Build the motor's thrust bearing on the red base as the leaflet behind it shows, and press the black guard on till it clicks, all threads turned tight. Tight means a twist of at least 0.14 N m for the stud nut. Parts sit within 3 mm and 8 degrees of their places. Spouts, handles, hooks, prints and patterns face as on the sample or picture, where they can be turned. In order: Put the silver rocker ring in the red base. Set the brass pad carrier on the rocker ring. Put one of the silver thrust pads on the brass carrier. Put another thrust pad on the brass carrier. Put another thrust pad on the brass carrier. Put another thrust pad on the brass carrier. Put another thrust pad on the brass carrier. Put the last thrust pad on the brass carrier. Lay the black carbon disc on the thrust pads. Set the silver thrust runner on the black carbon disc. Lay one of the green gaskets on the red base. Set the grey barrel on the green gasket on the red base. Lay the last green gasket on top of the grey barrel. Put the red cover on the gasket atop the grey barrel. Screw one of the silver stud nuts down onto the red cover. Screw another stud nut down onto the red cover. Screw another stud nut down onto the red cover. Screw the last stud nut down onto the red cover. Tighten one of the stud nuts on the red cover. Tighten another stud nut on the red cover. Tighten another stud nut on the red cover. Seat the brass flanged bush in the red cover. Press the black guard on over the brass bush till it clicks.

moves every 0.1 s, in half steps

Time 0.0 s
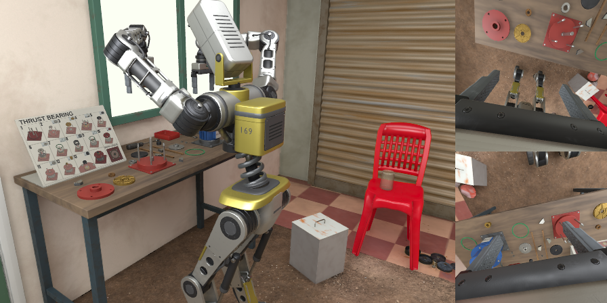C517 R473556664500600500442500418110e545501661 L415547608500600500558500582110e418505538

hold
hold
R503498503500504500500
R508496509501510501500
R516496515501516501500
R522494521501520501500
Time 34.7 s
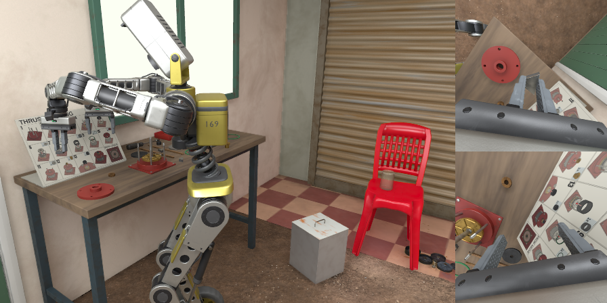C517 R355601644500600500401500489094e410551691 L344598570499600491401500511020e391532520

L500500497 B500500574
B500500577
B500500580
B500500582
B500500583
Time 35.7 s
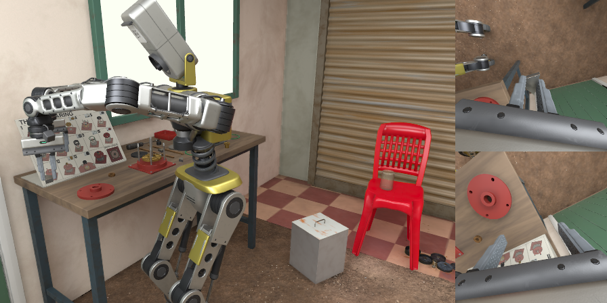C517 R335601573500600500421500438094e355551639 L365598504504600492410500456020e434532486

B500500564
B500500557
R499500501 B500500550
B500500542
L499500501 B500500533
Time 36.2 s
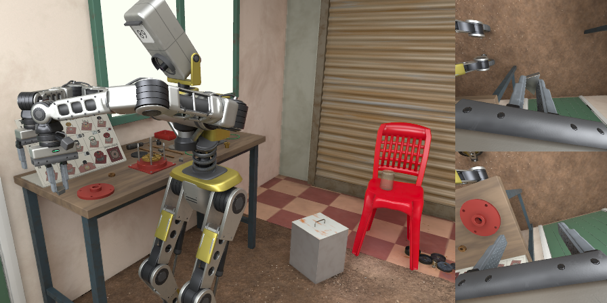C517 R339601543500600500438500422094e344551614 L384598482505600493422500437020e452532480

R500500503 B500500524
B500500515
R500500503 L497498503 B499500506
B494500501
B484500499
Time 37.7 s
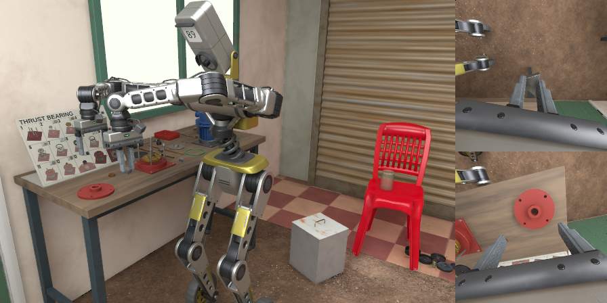C517 R374601583500600500442500419094e376551655 L422598525506600493426500433020e490532527

B440500501
B446500500
B454500500
B463500500
B472500500
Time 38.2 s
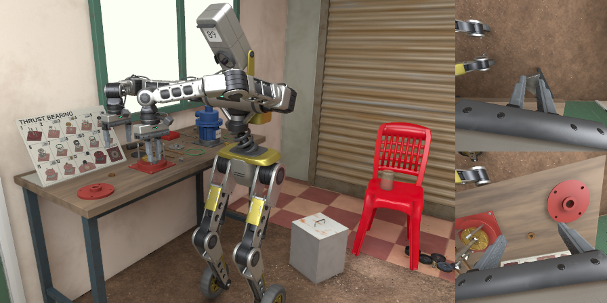C517 R390601605500600500442500418094e392551677 L438598547506600493426500433020e506532549

B483500500
hold
B500500495
B501500486
B500500476
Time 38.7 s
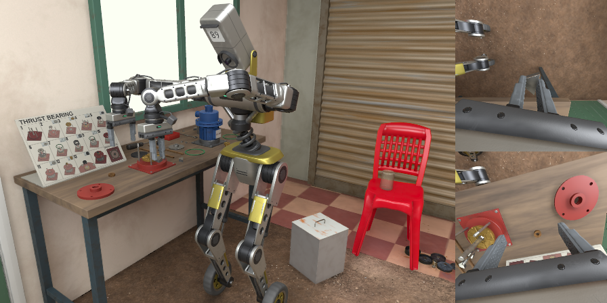C517 R391601610500600500441500419094e395551683 L439598551506600494425500434020e507532552

L498498504 B499500467
R499500501 B499500458
B500500449
R500500503 B500500442
R500500503 L499500501 B500500436
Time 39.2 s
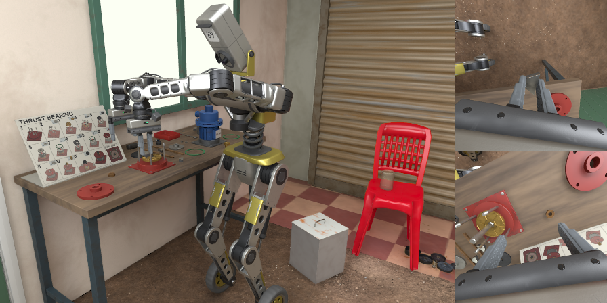C517 R388601629500600500430500429094e402551703 L426598564505600493416500445020e492532556

B500500430
L500500503500502500500 B500500425
B500500421
B500500419
B500500417
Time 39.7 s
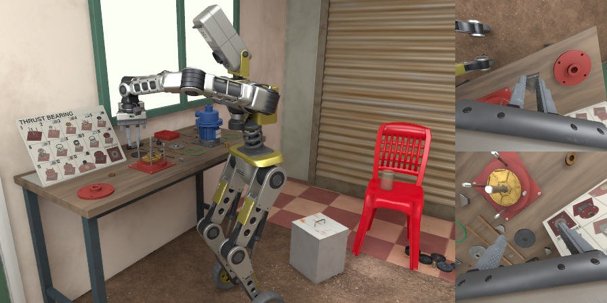C517 R389601670500600500412500453094e423551733 L406598596502600492404500474020e468533568

B500500417
R501500501 B500500418
B500500420
R500500500 B500500423
B500500427
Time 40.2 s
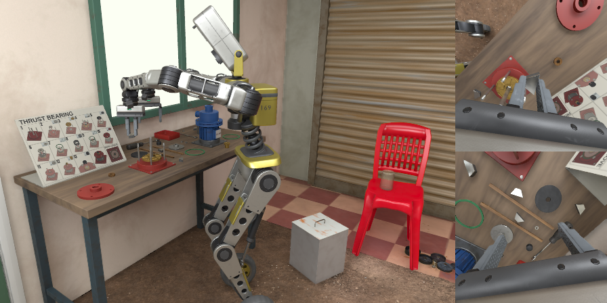C517 R402601708500600500402500481094e453551759 L396598633500600491400500504020e447533587

B500500432
B500500439
B500500446
R499500499 B500500453
L500500497 B500500462
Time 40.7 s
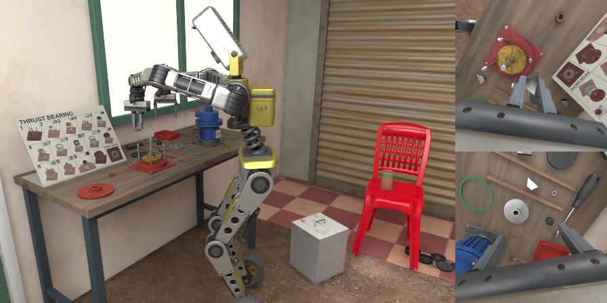C517 R418601732500600500400500503094e480551770 L396598660498600491403500525020e436533604

B500500471
R500500497 B500500480
L499498499500498500500 B500500490
R499500499
L499500499
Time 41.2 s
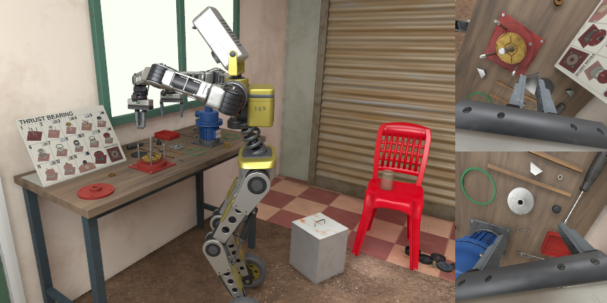C517 R424601738500600500400500510094e487551773 L397598668497600492405500531020e433532610

hold
hold
L501502499
L505514485499492496500
L512530468498484491500
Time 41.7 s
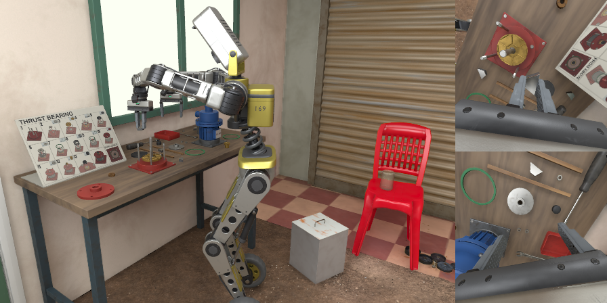C517 R424601738500600500400500509094e487551772 L398600665500600491404502527020e433533609

L518542457498480489500
L518546454496478487500
L516542458498480489500
L513532470499484490500
L508516482
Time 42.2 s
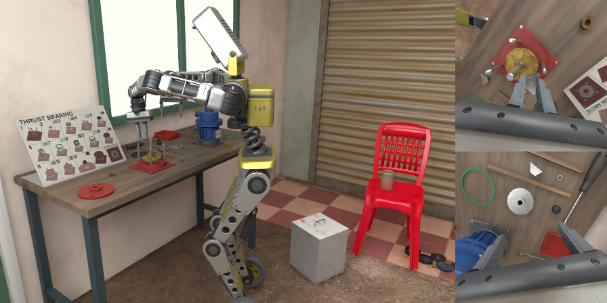C517 R424601738500600500400500509094e487551772 L402610655511599490401512510020e430537600

hold
hold
hold
L503506500500498500500
L504512499
L504518499
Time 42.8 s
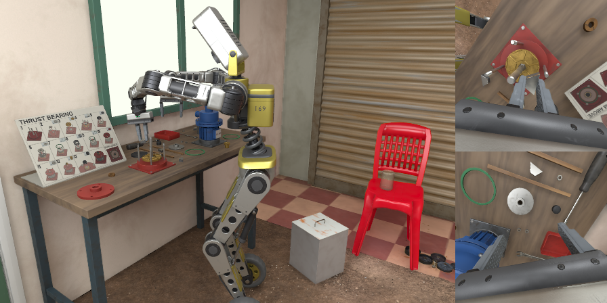C517 R424601738500600500400500509094e487551772 L403612655511599490401512509020e430538599

L503518497
L501524499
L500532500
L501546501
L500554500
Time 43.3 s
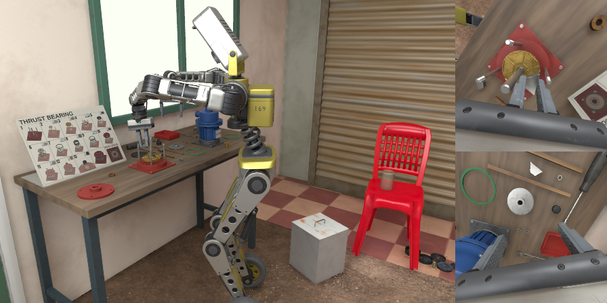C517 R424601738500600500400500509094e487551772 L403620655511599490401512509020e429542600

L500548500
L500532500
L500522500
L500516500
L500510500
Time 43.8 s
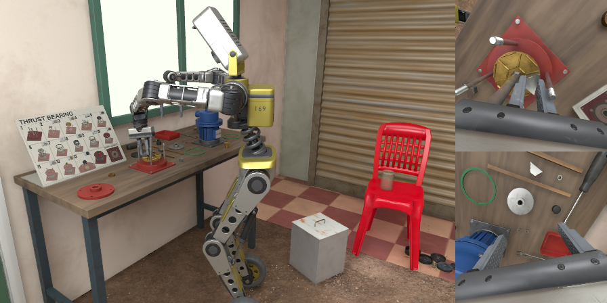C517 R424601738500600500400500509094e487551772 L403629654511599490401512509020e429548601

hold
hold
L500500500500500500510
L500500500500500500504
hold
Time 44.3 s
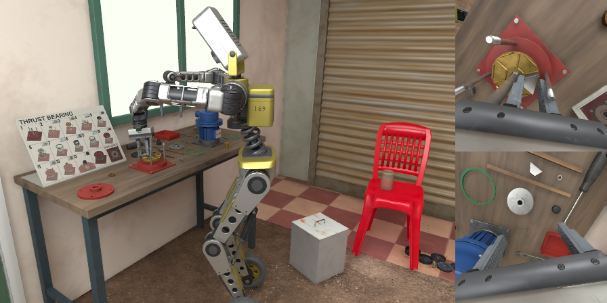C517 R423601738500600500400500509094e487551772 L403629655511599490401512509024e429548601

hold
hold
hold
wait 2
L500468500
L500434500
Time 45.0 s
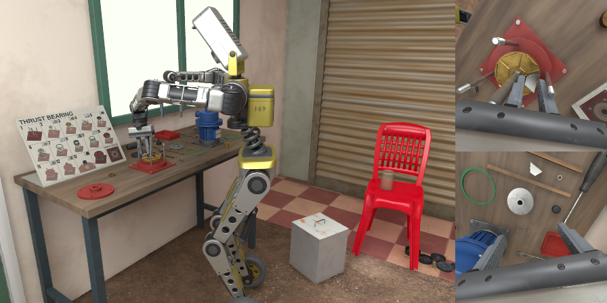C517 R423601738500600500400500509094e487551772 L403625654511599490401512509024e429546601

L500414503e507446493
L503412503
L514412506500498500500
L533420513504496502500
L568446530508492503500
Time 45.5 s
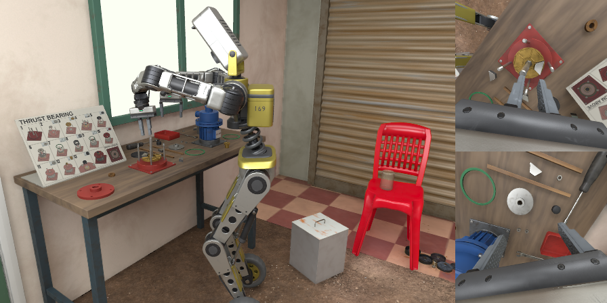C517 R423601738500600500400500509094e487551772 L408603657510599493401510508024e431533598

L587480540511486506500
L594518544511484506500
L590540543511486506500
L584560540511486506500e504496526
L576572534510488508500e502504536
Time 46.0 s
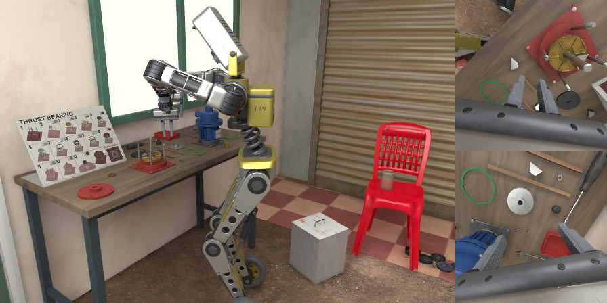C517 R424601738500600500400500509094e487551772 L431611668503600503400503495024e433528599

L568582530508488506500e501514545
L560584527507490505500
L542576519506492503500
L522562510504496502500
L508536503
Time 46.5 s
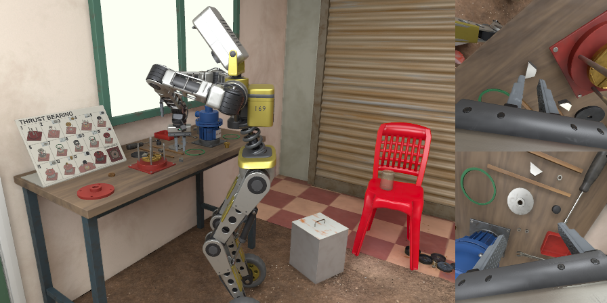C517 R424601738500600500400500509094e487551772 L443631673499600508401500489024e433533610

hold
hold
hold
hold
L499516499500500500510
L497532500
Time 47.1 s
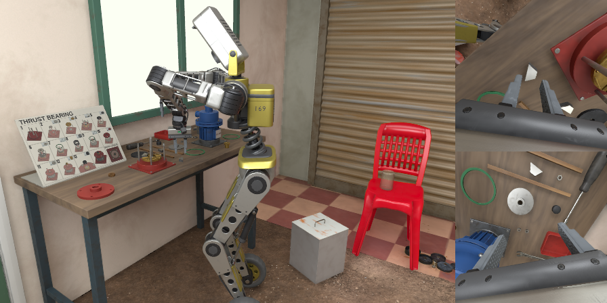C517 R424601738500600500400500509094e487551772 L443633673499600508401500489034e433535611

L497540500
L499536499501500501500
L501528499
L500518500
L499510501
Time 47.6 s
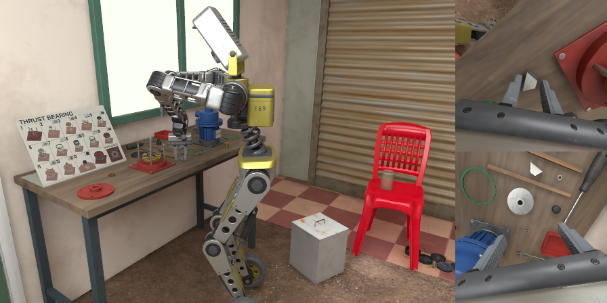C517 R424601738500600500400500509094e487551772 L442641673499600509401500489034e432540613

hold
hold
hold
L501500499500500500475
L503500500
hold
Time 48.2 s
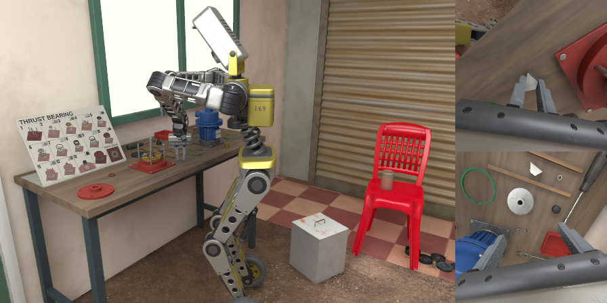C517 R424601738500600500400500509094e487551772 L443641673499600509401500489020e432540613

hold
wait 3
L497470497
L490440492499502501500
L484418485500504503500
L478410482500506503500
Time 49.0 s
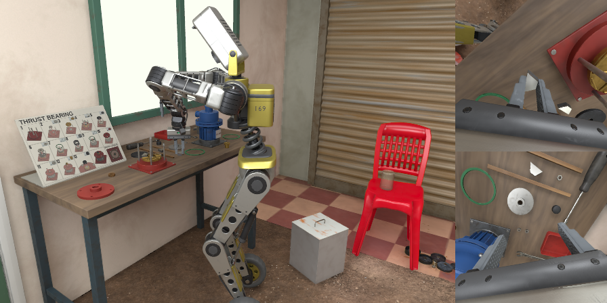C517 R424601738500600500400500509094e487551772 L441630671498600509400499490020e432534608

L474406477500508503500
L470408473498508504500
L462414467498510504500e514454447
L454428461500512506500
L440462452500516508500
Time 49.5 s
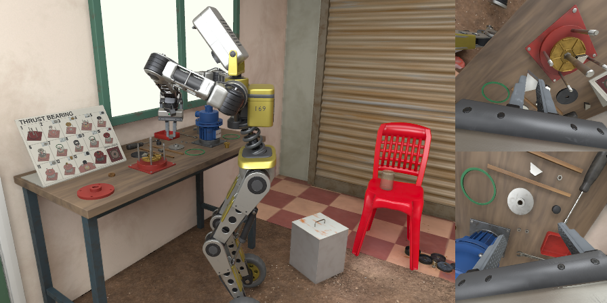C517 R424601738500600500400500509094e487551772 L432607663494599509400494499020e435521593

L435496446498516510500
L443520452500514508500
L459528467501510507500
L480520483501506504500
L492508494
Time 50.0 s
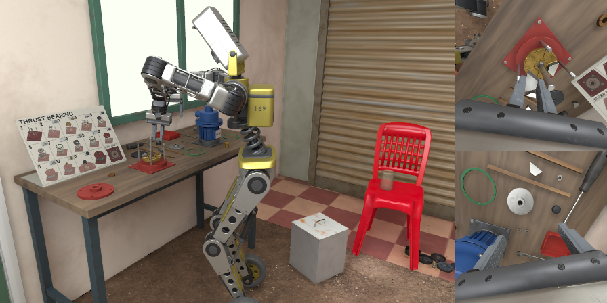C517 R424601738500600500400500509094e487551772 L419610653489599510401488510020e434524583

hold
hold
L499506501500498500500
L496512501
L496516501500498500500
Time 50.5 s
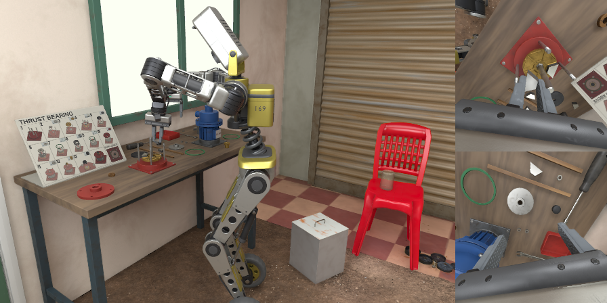C517 R424601738500600500400500509094e487551772 L418612653489599510401488509020e434525584

L496518501500498500500
L499524501
L500532500
L500546500
L500556500
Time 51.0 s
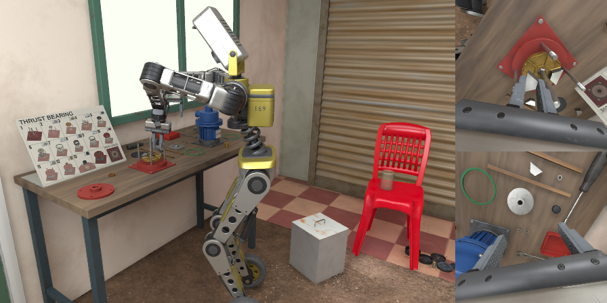C517 R424601738500600500400500509094e487551772 L418621653489599510401488509020e432529586

L500548500
L500532500
L500522500e497510508
L500518500e498506510
L500510500
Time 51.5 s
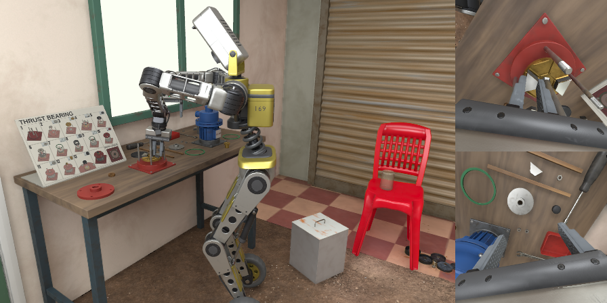C517 R424601738500600500400500509094e487551772 L418629653489599510401488509020e431534588

hold
L500500500
hold
L500500500500500500510
L500500500500500500504
hold
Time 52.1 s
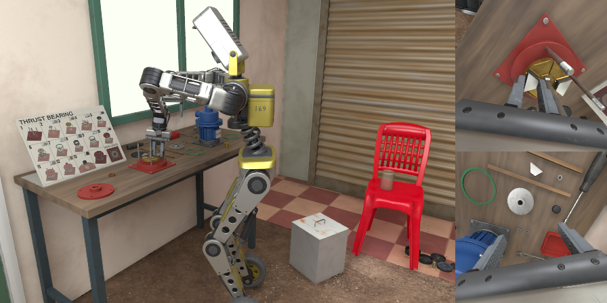C517 R424601738500600500400500509094e487551772 L418629653489599510401488509024e431534588

hold
hold
hold
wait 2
R512506519500520500500 L500468500
R524512538499542501500 L500434500
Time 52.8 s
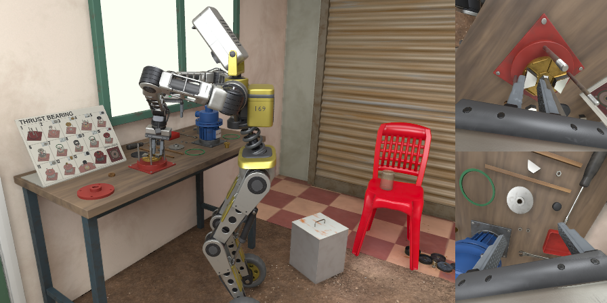C517 R425602741500600500402500519094e488551773 L418625653489599510401488509023e431533588

R533514551499556501500 L500412500
R534514556499562501500 L497408497
R534516558497566500500 L494408487499500499500
R535518560497566500500 L490412471e525460462
R535518560499566501500 L479426447497500497500e527468443
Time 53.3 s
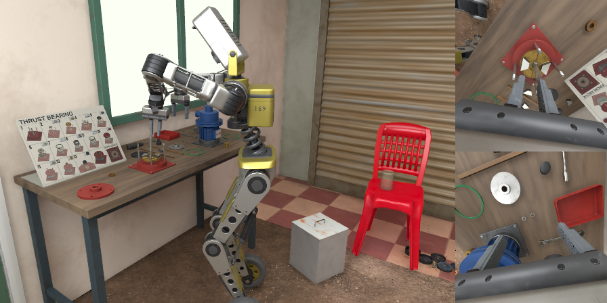C517 R434606756499600498429500570094e503553776 L416601649489599509401488509024e436522579

R535518560500566500500 L470446425
R535516560500564500500 L462472407496500496500
R534516561501564501500 L458492397496500496500
R534516561500566503500 L459506395496500496500
R532518560499566501500 L457510393496500496500e523518439
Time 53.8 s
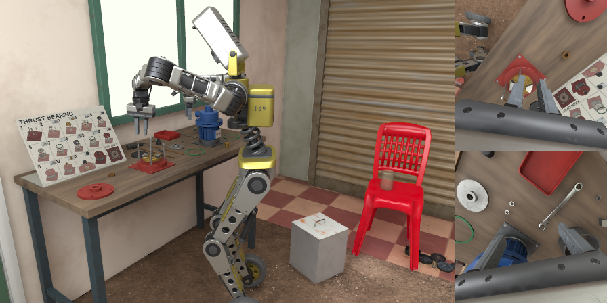C517 R443611772496600499482500598094e516554777 L406597623493600507401493509024e443523560

R531518561500564503500 L457510393495500494500
R531516561501564501500 L459508395494500497500
R532516563501566501500 L460508393494500497500
R529516562501566501500 L459508395496500496500
R528518564501564501500e519504497 L457508396495500494500
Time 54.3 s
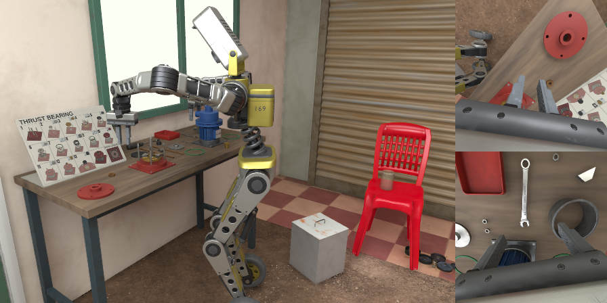C517 R452615789495600502541500591094e525554776 L395599595498600503400497510024e449529547

R525518564501564501500e513506499 L458508397
R524516565501566501500e507504499 L464508406494500497500
R524516565501566501500e501502499 L470506422e505518485
R519518566501564501500 L481504455e500514492
R512516567501564501500 L494502484499500499500e500506497
